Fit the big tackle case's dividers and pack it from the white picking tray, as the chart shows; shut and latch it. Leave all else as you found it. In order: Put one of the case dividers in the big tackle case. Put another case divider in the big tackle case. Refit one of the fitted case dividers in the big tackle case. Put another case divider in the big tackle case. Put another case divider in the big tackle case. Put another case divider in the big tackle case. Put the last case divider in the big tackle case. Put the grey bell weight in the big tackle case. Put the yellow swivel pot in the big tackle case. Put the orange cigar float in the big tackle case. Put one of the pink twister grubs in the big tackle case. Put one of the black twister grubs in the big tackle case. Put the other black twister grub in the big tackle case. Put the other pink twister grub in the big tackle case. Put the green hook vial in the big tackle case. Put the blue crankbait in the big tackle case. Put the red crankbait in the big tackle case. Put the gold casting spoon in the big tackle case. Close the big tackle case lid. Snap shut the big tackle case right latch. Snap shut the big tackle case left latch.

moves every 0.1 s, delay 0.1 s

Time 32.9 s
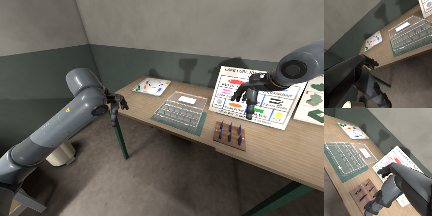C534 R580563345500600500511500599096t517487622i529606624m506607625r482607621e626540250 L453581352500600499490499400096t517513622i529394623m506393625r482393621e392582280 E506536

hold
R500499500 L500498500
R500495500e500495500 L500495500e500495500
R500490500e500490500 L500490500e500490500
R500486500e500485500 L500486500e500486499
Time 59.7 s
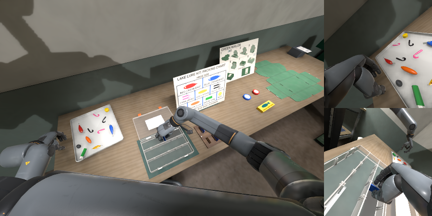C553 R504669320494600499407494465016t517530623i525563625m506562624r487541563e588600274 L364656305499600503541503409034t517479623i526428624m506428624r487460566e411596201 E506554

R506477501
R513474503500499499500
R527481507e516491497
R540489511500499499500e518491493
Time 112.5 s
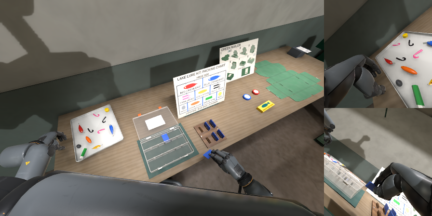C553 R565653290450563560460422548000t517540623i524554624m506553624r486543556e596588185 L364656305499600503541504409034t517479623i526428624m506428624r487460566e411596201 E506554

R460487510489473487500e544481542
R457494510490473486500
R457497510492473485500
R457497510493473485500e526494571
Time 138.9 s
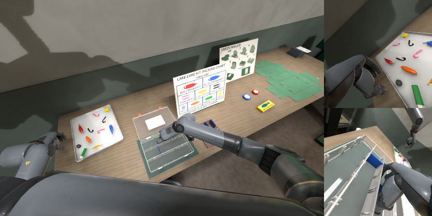C553 R507677321494599512405498470028t517516608i527577609m506544575r487540566e594598271 L364656305498600503541504409034t517479623i526428624m506428624r487460566e411596201 E506554

R501496500500499499500
R501495502506498502500
R501496504510497505500
R501500502508497504500
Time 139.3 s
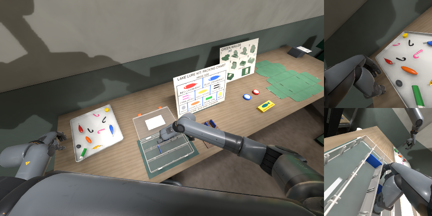C553 R508676321493599515405498469028t517516608i527577609m506544575r487540567e596598270 L364656305499600503541503409034t517479623i526428624m506428624r487460566e411596201 E506554

R500504501503499502500
R500507501
R500508500
R500505499
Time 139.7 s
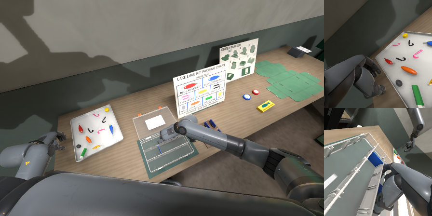C553 R508677322489597521406497466028t517516608i527577609m506544575r487540567e596598268 L364656305498600503541503409034t517479623i526428624m506428624r487460566e411596201 E506554

Ri500501500
hold
hold
Ri500501501
Rt501503500i500498501
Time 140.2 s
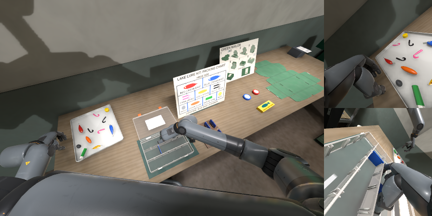C553 R507677322489597521406496467028t517516607i527577608m506544575r487540567e596598268 L364656305499600503541503409034t517479623i526428624m506428624r487460566e411596201 E506554

Rt501505500i500496501
Ri499495500
Rt500504500i500495500
Ri500495500
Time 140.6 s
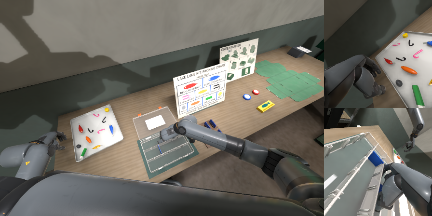C553 R507677322489597521406496467022t518520607i526573608m506544575r487540567e596598268 L364656305499600503541503409034t517479623i526428624m506428624r487460566e411596201 E506554

Ri500496500
Ri500496500
Rt500497500i500496500
Rt500499500i500499500
Rt500503499i500498499m500499497r500500498
R502502500i500498499r500500497
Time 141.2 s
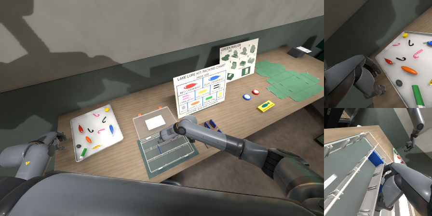C553 R507678322489597521406496467019t517521607i526569608m506544575r487540567e596598268 L364656305499600503541503409034t517479623i526428624m506428624r487460566e411596201 E506554

Ri500497500m500500497
Rm500500497r500500497
Rm500500497r500500497
Rm500500497r500500497
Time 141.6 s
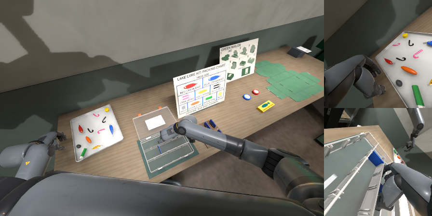C553 R507678322489597521406496467018t517522607i526569608m506544571r487540563e596598268 L364656305499600503541503409034t517479623i526428624m506428624r487460566e411596201 E506554

hold
R501500500m500500497r500501497
R501498500
R501496500
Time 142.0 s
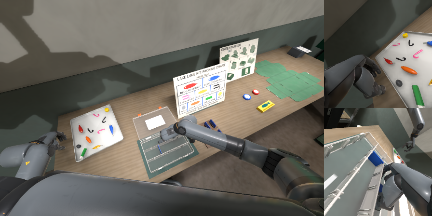C553 R507677322489597521406497467018t517523607i526570609m506544567r487541559e596598268 L364656305499600503541503409034t517479623i526428624m506428624r487460566e411596201 E506554

R501494500
R501493500
R500492500i499495498m500501499r500501499
R500495500
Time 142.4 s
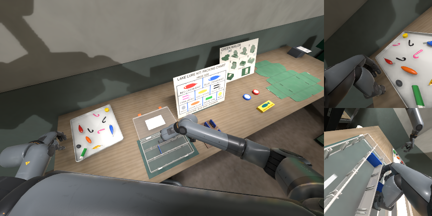C553 R508675322489597521406497467017t517523607i526570610m506544566r487541558e597598268 L364656305499600503541503409034t517479623i526428624m506428624r487460566e411596201 E506554

Rt501500500i500496498r500501500
Ri500497498m500500501r500500502
Rm500499502r500499502
R501499500m500499503r500499502
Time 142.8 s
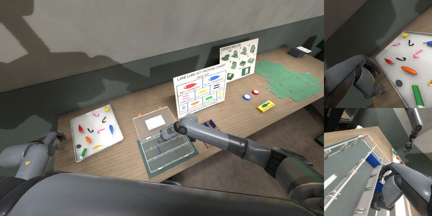C553 R508674322489597521406497466018t518522608i526570609m506545566r487542559e598597268 L364656305499600503541503409034t517479623i526428624m506428624r487460566e411596201 E506554

R501497500
R501494500
R501492500t500501500i500497500r500500501
R501491501
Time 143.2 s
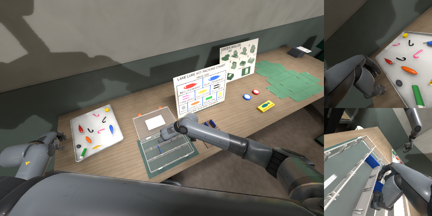C553 R508672322489597521406497466016t518523607i526568608m506544568r487541560e598597268 L364656305499600503541503409034t517479623i526428624m506428624r487460566e411596201 E506554

R499490500t500502500i500498500
R499489500t499502500i500499500m500500507r500499506
R500489500t499505500i500496500
R500489500
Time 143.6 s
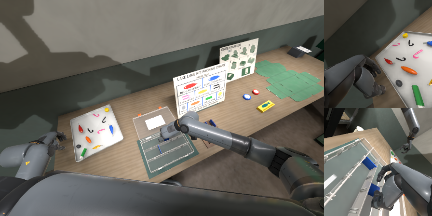C553 R508668322489597521406497466013t518525607i526566608m506543572r487540564e599596268 L364656305499600503541503409034t517479623i526428624m506428624r487460566e411596201 E506554

R500492500t500504500i500496501
Rt500503500i500496500
Ri500496500
Rt500502500i500495500
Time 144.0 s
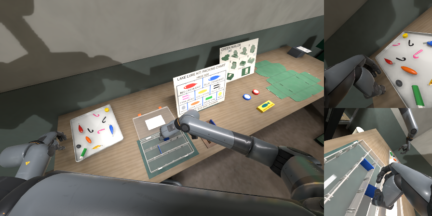C553 R508665322489597521406497466006t517530607i525560609m506544575r487540567e600595269 L364656305499600503541503409034t517479623i526428624m506428624r487460566e411596201 E506554

Rt500503500i500496500
Rt500503500i500495500
Rt500504500i500495500
Rt500504500i500495500
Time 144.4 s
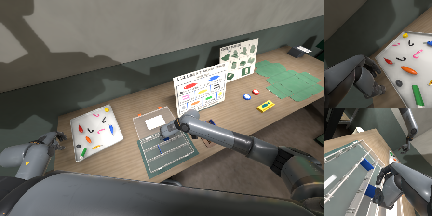C553 R508665322489597521406497466000t517533608i525555609m506544575r487540567e600595269 L364656305499600503541503409034t517479623i526428624m506428624r487460566e411596201 E506554

Rt500504500i500496500
Rt500502500i500500501
R499500501504500500500t500495500i501511500
R497500504509499501500t500489500i502516500
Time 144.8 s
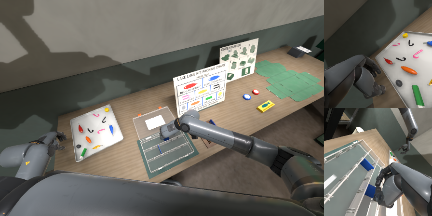C553 R507665322489597522406497466000t517536608i524552609m506544575r487540567e600595269 L364656305499600503541503409034t517479623i526428624m506428624r487460566e411596201 E506554

R497501505512499501500t500485501i502519500
R497501505512500501500i501511500
R497501503509500501500t500499500i500501500
Rt500498499i500502500
